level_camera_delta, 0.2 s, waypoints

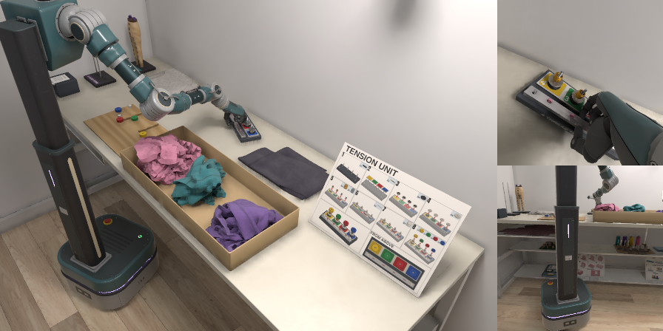R -58 1007 1642, 2 100 1, 95 -2 31, 6, tips 18 32 106, 19 61 108, 6 45 63, -10 42 56, -22 42 51. Base. Camera 1827, 0 60 80, 100 0 0

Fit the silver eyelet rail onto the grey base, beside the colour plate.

R500500500500500500494t500508496i500491495m500499501r500500500l500500500 B500500500
